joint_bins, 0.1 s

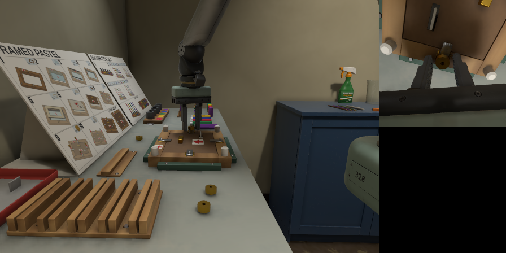R joints 45 43 -4 97 4 40 17, 404 -408 43, 0 0 -100, 93 36 0, 30. Torso joints 514. Base. Camera 392 326 219, 2 -97 -23, -100 -2 0

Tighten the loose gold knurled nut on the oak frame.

136 128 139 128 117 128 91 70 128 128 128 128
